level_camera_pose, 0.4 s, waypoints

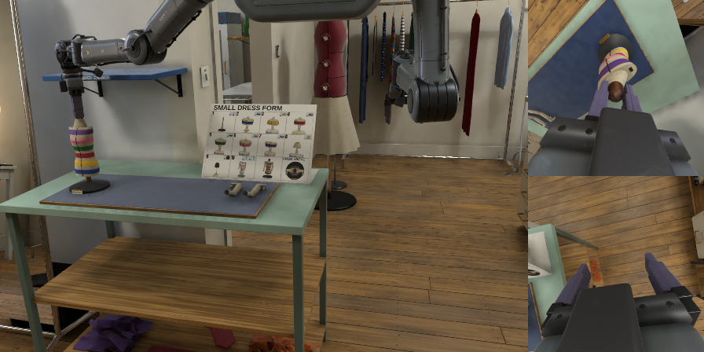R 442 279 1472, 14 87 48, 96 0 -28, 94. L -647 244 1578, 0 100 1, -47 -1 88, 27. Base. Camera 1327, -1 30 95, 100 4 0
R611570618514587548596500472094 L338561645500600501453499588027 B500500500

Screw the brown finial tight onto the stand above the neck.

L338561645501600501533498594000
